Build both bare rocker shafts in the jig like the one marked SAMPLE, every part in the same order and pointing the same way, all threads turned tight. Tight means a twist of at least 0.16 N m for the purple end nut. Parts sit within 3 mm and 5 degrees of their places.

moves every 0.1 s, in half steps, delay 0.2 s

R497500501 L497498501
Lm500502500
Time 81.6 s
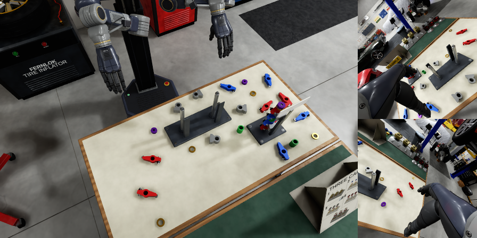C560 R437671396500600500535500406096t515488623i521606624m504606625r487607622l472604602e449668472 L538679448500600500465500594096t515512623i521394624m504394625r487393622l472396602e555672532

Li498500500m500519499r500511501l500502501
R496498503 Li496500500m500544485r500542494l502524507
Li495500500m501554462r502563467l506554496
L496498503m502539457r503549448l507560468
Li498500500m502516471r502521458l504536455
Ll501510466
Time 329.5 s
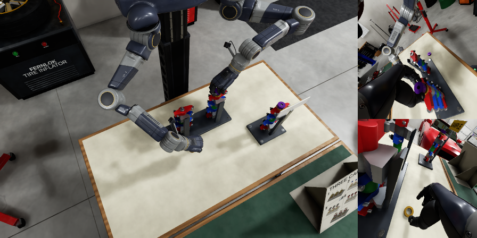C560 R512756361496599517598500522033t515514624i515580626m506544574r490541566l479539560e426689383 L541712411500600500592500539026t516475624i524434625m506435625r490457556l478458551e627662466

L498502504500590500500e473516436
L498502504500584500500
L498502504500572500500
L500500504500552500500e475496455
Lt500484496m500505498
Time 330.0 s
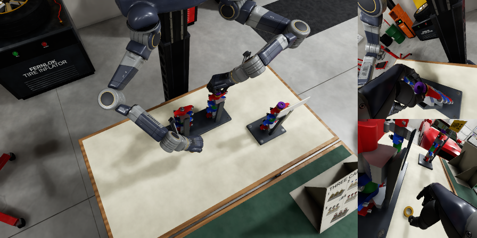C560 R512756361496599517598500522033t515514624i515580626m506544574r490541566l479539560e426689383 L541712411500600500594500465026t517476624i524434625m506435625r490457556l478458551e619667450

L501502503500506500500
hold
hold
L487500509t500492498i499505499m500503499
L473500514t501500500i500500501m500501500
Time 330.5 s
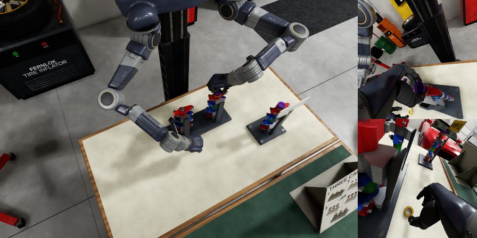C560 R512755361496599517598500522033t515514624i515580626m506544574r490541566l479539560e426689383 L541712411500600500589500455026t516475624i524434625m506435625r490457556l478458551e618666448

L463500504500494500500t501500500i500497500m500497500
L455500492499488502500t500497499i500494500m500495500
L452500499501486503500t499494499i500494499m500494500
L454500514501484503500t499494499i500491500m500490500r500501502l500501501
L468498531502484501500t503495500i500489501m500489501r500504504l500501504e507498508
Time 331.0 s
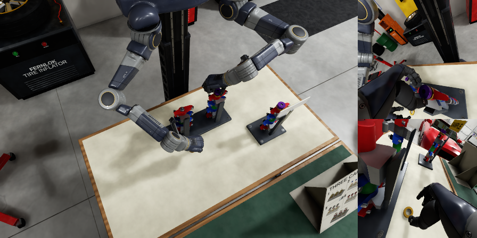C560 R513756361496599517598500522033t515514624i515580626m506544574r490541566l479539560e426689383 L533712410500600500592500462045t513491625i523431625m506432625r490457556l478458551e615666444

L489498541500484500500t506496500r500501505l500501503e515494520
L514500540500484500500t509498500i500496500m500496500r500501503l501501505e523498535
L534502527500482500500t510503501r500499504l500500503e531502548
L542502504500482500500t509508501m500499500l500500503
L542504482500482500500t504511501r500500503
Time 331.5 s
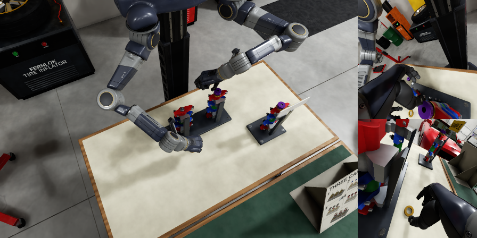C560 R512755361496599517598500522033t515514624i515580626m506544574r490541566l479539560e426689383 L531711417500600500597500475042t516478623i523420626m506421625r490459562l478460557e619665450

L526502464500482500500t499512501
L505500456500484500500t496508500r500500502l501500501
L482498463500484500500t495504500r500501501
L467498476500484500500t495500500r500501501l501501501e488490474
L462498495499484502500t496496500
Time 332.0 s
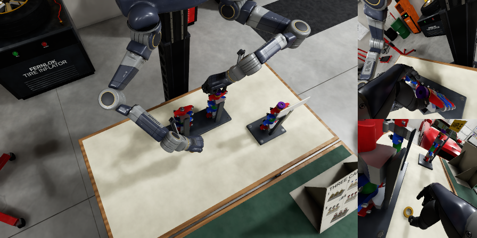C560 R513756361496599517598500522033t515514624i515580626m506544574r490541566l479539560e426689383 L536712409500600501600500491059t519495624i523420625m506420625r490459565l479460559e620666452

L463500513499484502500t496491500
L473500529500484500500t501488500
L487498542500484500500t507487501
L508500544502484501500t513489501
L531502537503484499500t515496502e526494548
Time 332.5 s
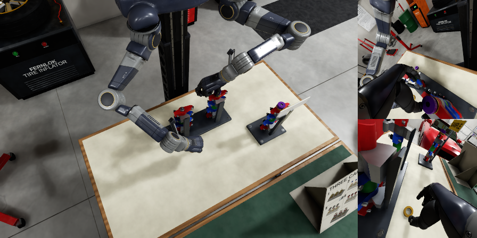C560 R512756360496598517598500522033t515514624i515580626m506544574r490541566l479539560e426689383 L529712409500600499600500505051t502486622i523420625m506420625r490460566l479461559e620664450

L545504512500482500500t514506502
L546504486500482500500t509512502
L534506465500482500500t502515502
L513504453500484500500t497514501
L489500457500484500500t491509500
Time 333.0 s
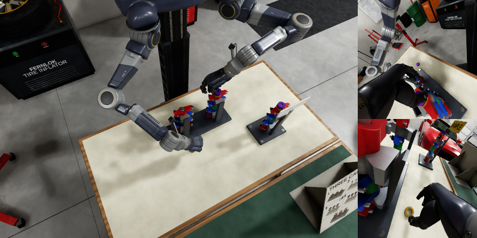C560 R512755361496599516598500522033t515514624i515580626m506544574r490541566l479539560e426689383 L537712411499600501598500520048t528483624i523420625m506420625r490460566l479461559e624663459

L468498469500484500500t490502500e486484465
L460498490498484499500t490494500
L459498512497484501500t494488500
L469498532499484502500t501486500
L486498544502484501500t509486501
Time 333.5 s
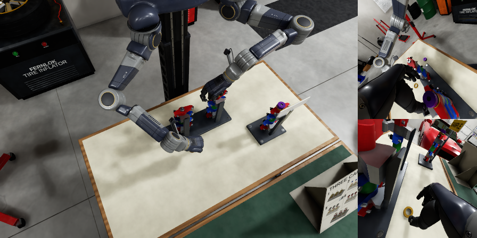C560 R513756360496599517598500522033t515514624i515580626m506544574r490541566l479539560e426689383 L532713404500600500594500535063t506498623i523420625m506420625r490460566l479461559e622660453

L509500546503484499500t514491502
L530502539502482501500t517501502
L546504515500482500500t513510502e518494546
L549506490501482498500t507517502
L536506466501482498500t499518502
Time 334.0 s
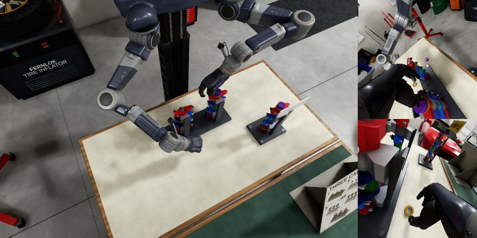C560 R512755361496599516598500522033t515514624i515580626m506544574r490541566l479539560e426689383 L533712411499600500588501547037t522472623i523420625m506420625r490460566l479461559e625658460

L515504454500482500500t496515501
L492500456498484499500t491506500
L473498469498486499500t490498500
L460498490497484501500t493490501
L457498511499484502500t497486500
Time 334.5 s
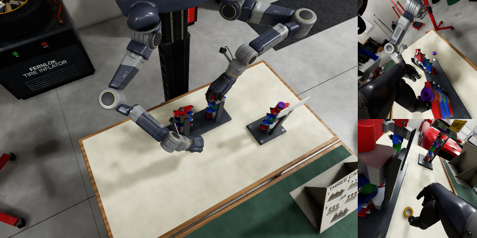C560 R513756361496599517598500522033t515514624i515580626m506544574r490541566l479539560e426689383 L537713402501600501579499561066t516501624i523420625m506420625r490460566l479461559e624657457

L469498534499484502500t505485501e493488488
Re504496495 L485498546502482501500t513486501e504492506
L508500548502482501500t518494502e513500528
L528502540502482501500t518507503e519500540
L545506517501482498500t512514503
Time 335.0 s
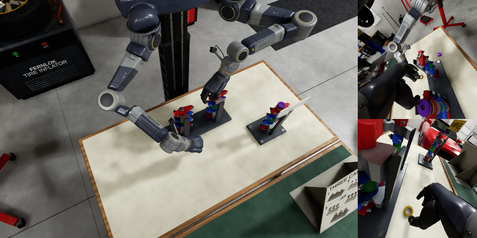C560 R512755360496598517598500522033t515514624i515580626m506544574r490541566l479539560e425688383 L532712406499600500570501571036t511471622i523420625m506420625r490460566l479461559e623655455

L551506491501482498500t504519502
L538504467500482500500t498517501
L519502456500482500500t492511500
L493500459498484499500t490502500
L476498467498484499500t490493501
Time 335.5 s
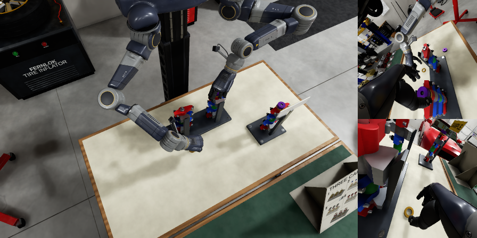C560 R513755361496599517598500522033t515514624i515580626m506544574r490541566l479539560e426689383 L540713404499600501558500582064t527499624i523420625m506420625r490460566l479461559e625655460

L478498463498484499500t493486500
L490498460497484501500t495478500
L515498483499484502500t501475500e504498511
L542498520500484500500t502486499e523496551
L542498551498482499500t502497500e524498558
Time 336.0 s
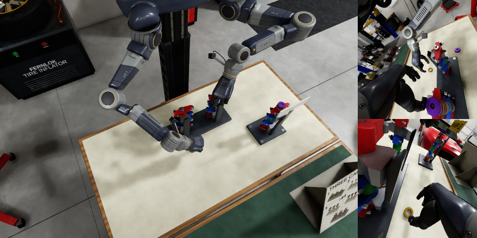C560 R512756360496598517598500522033t515514624i515580626m506544574r490541566l479539560e426689383 L540713396500600501546499589052t513487624i523420625m506420625r490460566l479461559e623656454

L524498567498484499500t502503501
L493498561500484500500t501504501
L471500548500486500500
L473500525500490500500
L488500507
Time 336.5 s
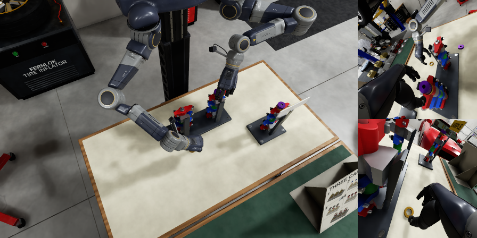C560 R512755361496599517598500522033t515514624i515580626m506544574r490541566l479539560e426689383 L543713410499600500532501595050t515485624i523420625m506420625r490460566l479461559e626658462

hold
hold
hold
hold
L498500504
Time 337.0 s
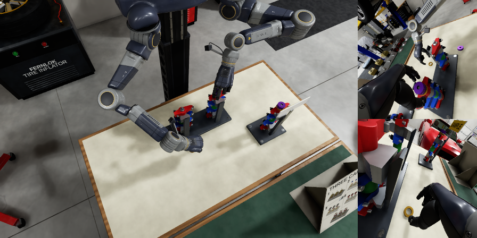C560 R512756361496599517598500522033t515514624i515580626m506544574r490541566l479539560e426689383 L541713411499600500530500595051t515486624i523420625m506420625r490460566l479461559e625659460

hold
hold
hold
L501500503501500498500t500495500i500505500m500505500
hold
Lt500495500i500505500m500505500
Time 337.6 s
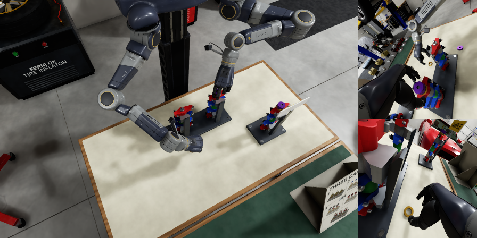C560 R512756361496599517598500522033t515514624i515580626m506544574r490541566l479539560e426689383 L541713411499600500530500595050t515485624i523420625m506420625r490460566l479461559e625659460

Lt500496500i500505500m500505500
Lt500496500i500505500m500505500
Lt500496500i500505500m500505500
Lt500496500i500505500m500505500
Lt500496500i500505500m500505500
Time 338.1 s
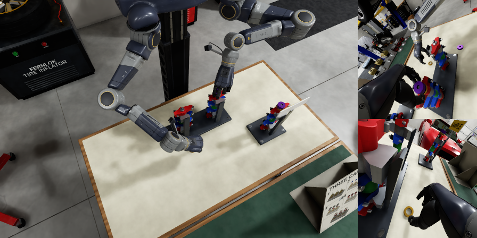C560 R512756361496599517598500522033t515514624i515580626m506544574r490541566l479539560e426689383 L541713411500600500530500595034t515478624i523429626m506429625r490460566l479461559e625659459

Lt500496500i500501500m500500499
Lt501489497i499506498m500505497r500500499l500500499
Lt502476492i499512496m500511495r500500497l500500498
L499498502500504500500t502472490i498515495m499514495l501500497
L499498502500524500500t501479494i499512497m499512497r500500497
L499498502500548500500t501477493i498512497r500500497l501499497e513460533
Re504500497 L499500502500562500500t501474491i498514496m500512496r500500497e511440532
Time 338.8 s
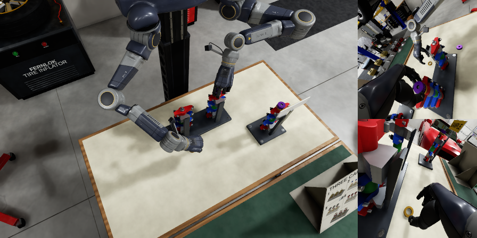C560 R512756361496599517598500522033t515514624i515580626m506544574r490541566l479539560e426689383 L541713411500600501537499593026t517474624i524433625m505433625r490460563l479461557e626658461

L498500504500566500500t499470489i498516495m501513495r500500497l500500498
L499498502500568500500t498469488i498517494m501513494r500500497l500500498
L498498504499570502500t496470488l500500498
L496498505499570502500t495470488r500499498l500499498e502566496
L496498505500570500500e493592481
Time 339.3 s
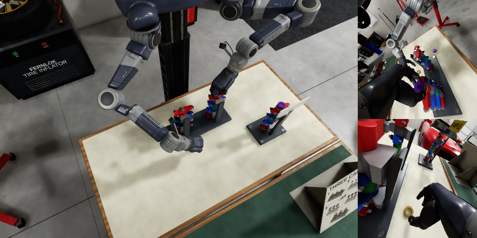C560 R512756361496599517598500522033t515514624i515580626m506544574r490541566l479539560e426689383 L542713410501600500583499556024t522473624i523432625m505435625r491460558l479460553e627650466

L497498507502570501500t492470488i498518494l500499499
L496498509502558501500t489471488m501511495r499499499l500499499
L494498513500534500500
hold
Li499520494m500507497r500498499
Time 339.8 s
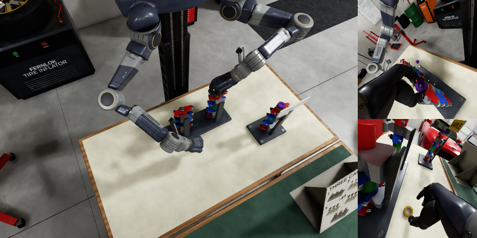C560 R512756360496598517598500522033t515514624i515580626m506544574r490541566l479539560e426689383 L542713409500600500599500511024t519473624i523431625m505438624r490459557l478459551e625663462

Lt506476492i499520494m500507497
Lt512478493i498523493m500510497
Rt500495501i500506501
Rt500485501i500516500 Lt514476491i496524491
Rt500478499i500522498 Lt513473489i496521493m499510495
Rt500480498i501518497
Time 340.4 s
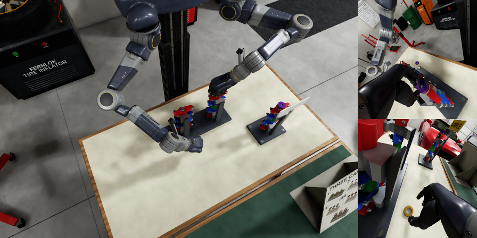C560 R512756360496598517598500522038t515511625i515584627m506544574r490541566l479539560e425689383 L541713408500600499600501509010t505464621i525435626m506444623r490457556l478458551e625664461

hold
hold
hold
hold
Rt500508502i499492502 L500500513t510478492i498518495m500507497
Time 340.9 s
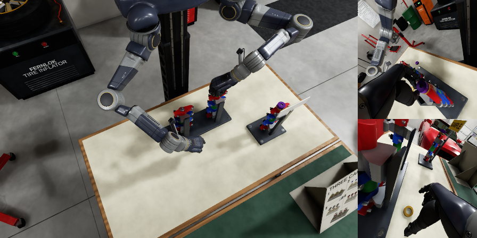C560 R512756360496598517598500522072t515488623i515605624m506544574r490541566l479539560e426689383 L541713408500600499600501509009t505464621i524434626m505446622r490457556l478458551e625664461

R500500504t500515501i499483499 L501500507504502497500t504491498i499507499m500503499
R500504504t500515499i500484497 L501494507t500501500i500499500m500498501
R502506505t500511495i500488490 L506482507502502496500t499510502i499497500m500495501
R503508504t500509490i501488484 L505464509t501510502i500496500m500495500e501474494
R503512504t501511484 L498450504t501508501i500496500m500495500e499466488
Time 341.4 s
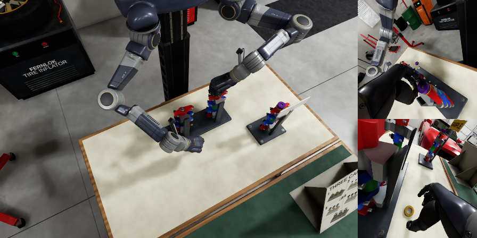C560 R512757361496599517598500522045t515505622i515586620m506544574r490541566l479539560e426689383 L541711409500600500600500508008t504462620i524432626m505445623r490457556l478458551e624663459

R501516503t500505491i501497493 L484448497t504513502i500491499m500487502r500501502l501502502
R499520502t500505493i500499499 L472456493t507517502i500489499m501481502r500502506l500502505
R497520501t499502499i500498500m500500499 L472472493t507514502i500493499m501484502r500501504l500501504
R498518504500498500500t500502498i500499500m501500500 L479486497t506508501m501491501r500501503l500501503
R500518504t500502499i500497499m500500499 L488494501r500502504l500500502
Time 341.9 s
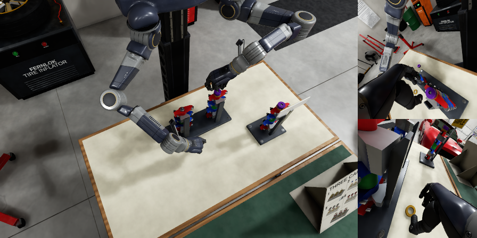C560 R512761361496599517598500522030t516516608i516577608m506544574r490541566l479539560e427691384 L537700408501600501600499507040t510480623i524422626m505427624r490459560l478460554e623657455

R501518503t501501498i500501500m500499500
R501516503 Lr500500502l501500502
R501512503 Lr500500502
R499510502 Ll500500502
R499508502 Lr500499502l500500502
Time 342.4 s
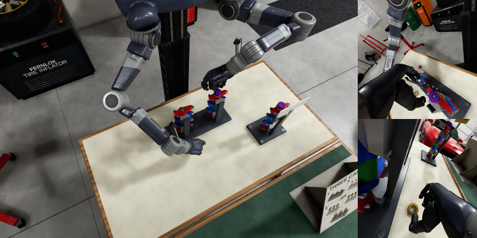C560 R512766361496598517597500523027t516517606i516576608m506543574r490541566l479539560e429694385 L535699407501600501600499508049t514485624i524421625m506422625r490460564l479461558e622656452

R499504502 Lr500499501
R501502503
hold
hold
hold
